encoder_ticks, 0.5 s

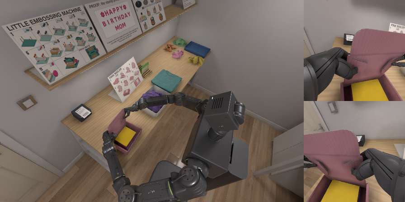R joints 49 34 -64 77 68 -29 55, 623 -70 175, -1 77 -64, 99 -8 -11, 2, tips 11 37 100, 17 51 103, 3 53 103, -11 55 102, -23 56 92. L joints 49 35 -65 77 73 -28 51, 623 77 174, -2 -77 -64, -99 -6 11, 2, tips 11 -36 100, 17 -50 103, 3 -53 103, -11 -53 102, -23 -55 92. Torso joints 891. Base. Camera 247 429 1169, 20 -60 -77, -89 -45 12
2601,2436,1320,2928,2824,1721,2676,2,11,37,100,17,51,103,3,53,103,-11,55,102,-23,56,92,2611,2446,1307,2919,2878,1731,2629,2,11,-36,100,17,-50,103,3,-53,103,-11,-53,102,-23,-55,92,891,0,0,2048

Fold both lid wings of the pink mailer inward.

2598,2435,1320,2940,2806,1719,2694,0,16,54,92,17,36,99,3,46,102,-10,49,101,-23,52,92,2609,2446,1306,2931,2858,1729,2650,0,16,-54,92,17,-36,99,4,-45,102,-11,-49,100,-23,-51,92,891,0,0,2048
